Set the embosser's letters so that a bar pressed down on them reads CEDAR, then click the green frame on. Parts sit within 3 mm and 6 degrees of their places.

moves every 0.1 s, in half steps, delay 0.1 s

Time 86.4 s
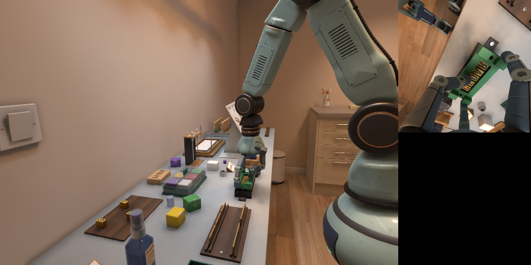C512 R540580435502600499405502532095t500506638i570540646m429539646e572443404

R500506500
R500508500
R500508500
R500508500
R500506500
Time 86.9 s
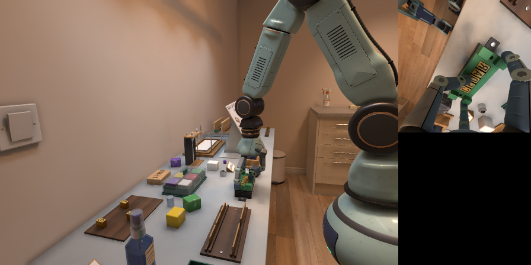C512 R540581435502600499405502532095t500506638i571540646m429539646e570444405

R500504500
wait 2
Ri504502498m496502498
Ri507504497m493504497
Ri508505496m492505496
hold
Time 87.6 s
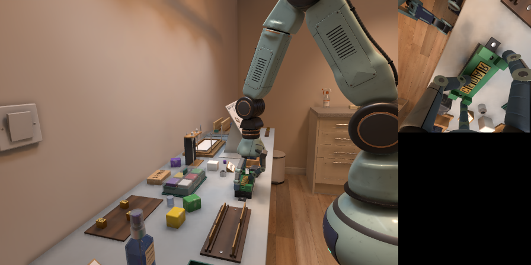C512 R540582435501600500405501532102t500506638i575542644m425541644e570444405

Ri499500501m501501501
Ri497499502m504500502
Ri496498503
hold
Rm501499501
